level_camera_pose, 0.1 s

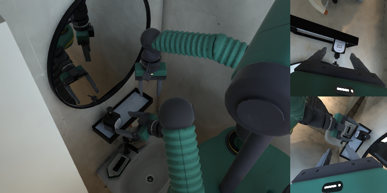R 21 782 660, -1 100 0, -100 -1 -4, 56. L -84 943 626, -79 43 44, -49 0 -87, 92. Base. Camera 2218, 0 77 63, 100 0 0
R505696415499600500400499496056 L479736406421543544451500413092 B500500500

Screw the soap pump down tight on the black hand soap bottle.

done
